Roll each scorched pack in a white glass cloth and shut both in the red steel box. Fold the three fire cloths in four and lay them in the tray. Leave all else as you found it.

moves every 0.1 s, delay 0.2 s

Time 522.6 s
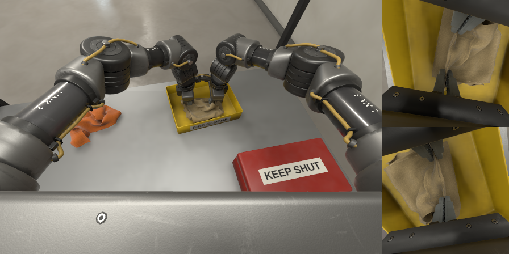C561 R523664372490599509494491599002e571574326 L499664371508599509506509401006e451570327 E500561

R501495499500501500500 L500494499
R501492498 L500491498500501500500
R500489497500502500500 L500488497500501500500
R501486496 L501485496501501500500
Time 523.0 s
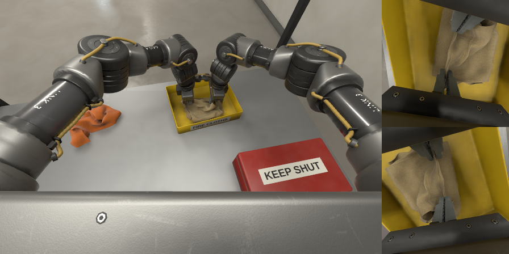C561 R524662371491599509495491599002e573574327 L499662370509599509505509401006e450569327 E500561

R501484494501501500500e510489502 L501483494502501500500
R502480491503500500500 L502480491503500500500
R502477488503500500500 L502477488503500501500e487483504
R503473486503500500500e519480501 L502473486503500501500e488481504
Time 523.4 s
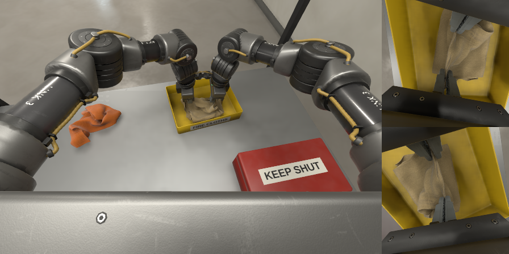C561 R524657369491599510496490599002e577570327 L499657368509599511504511401006e446565329 E500561

R503470485503500500500e517471502 L504471484503500500500e489481504
R503468484503500500500e516466502 L503468485503500500500
R503468485503500500500e512465502 L503468485503500500500
R502467489504499500500e509467501 L502467488504500500500
